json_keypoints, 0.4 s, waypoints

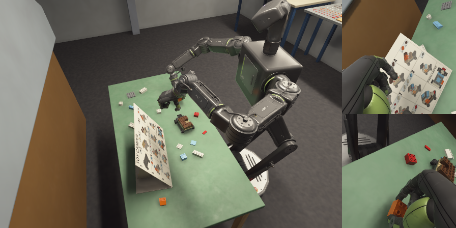R 394 -359 789, 1 -1 -100, -48 88 -1, 14, tips 15 27 124, 15 68 125, 6 44 68, -10 40 61, -21 40 55. L 518 71 1080, 0 0 -100, -86 50 0, 40, tips 15 -9 115, 15 -85 117, 7 -44 74, -10 -40 66, -21 -39 60. Base. Camera 567 828 1773, -5 -72 -69, -99 12 -5
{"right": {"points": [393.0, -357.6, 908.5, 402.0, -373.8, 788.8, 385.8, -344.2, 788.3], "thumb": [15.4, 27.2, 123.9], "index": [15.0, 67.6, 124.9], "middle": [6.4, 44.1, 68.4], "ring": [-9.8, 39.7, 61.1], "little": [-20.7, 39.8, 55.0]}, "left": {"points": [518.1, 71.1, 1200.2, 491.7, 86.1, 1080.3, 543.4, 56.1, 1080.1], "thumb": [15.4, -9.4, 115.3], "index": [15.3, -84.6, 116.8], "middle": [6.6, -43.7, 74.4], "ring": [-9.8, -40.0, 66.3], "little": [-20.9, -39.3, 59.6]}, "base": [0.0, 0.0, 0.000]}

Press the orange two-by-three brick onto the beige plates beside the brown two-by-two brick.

{"right": {"points": [383.1, -264.8, 947.2, 388.2, -275.2, 827.3, 379.7, -256.5, 827.0], "thumb": [17.3, 50.5, 116.1], "index": [18.4, 44.4, 117.0], "middle": [6.4, 44.1, 63.9], "ring": [-9.7, 40.6, 57.7], "little": [-21.0, 40.5, 52.0]}, "left": {"points": [517.5, 71.3, 1200.4, 491.1, 86.4, 1080.5, 543.1, 56.2, 1080.3], "thumb": [15.5, -9.2, 115.3], "index": [15.3, -84.5, 116.7], "middle": [6.7, -43.9, 73.6], "ring": [-9.8, -39.9, 66.0], "little": [-21.5, -39.3, 58.9]}, "base": [0.1, -0.2, 0.000]}
